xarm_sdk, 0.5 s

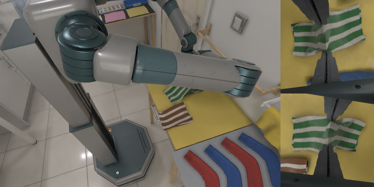R 574 -7 879, 0 23 -97, 100 -1 0, 2. L 575 85 879, 1 0 -100, -100 1 -1, 2. Base. Camera 132 -585 1641, 12 63 -77, 95 -30 -9
right.set_servo_cartesian([574.3, -7.4, 878.6, -179.8, -13.5, 89.3])
right.set_gripper_position(16)
left.set_servo_cartesian([574.9, 85.5, 879.0, -179.6, 0.0, -90.6])
left.set_gripper_position(14)
base.move(0.0, 0.0, 0.0)

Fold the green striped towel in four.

right.set_servo_cartesian([547.6, -6.1, 930.3, -179.7, -13.5, 89.3])
right.set_gripper_position(1)
left.set_servo_cartesian([547.6, 85.4, 930.8, -179.8, 0.0, -90.6])
left.set_gripper_position(27)
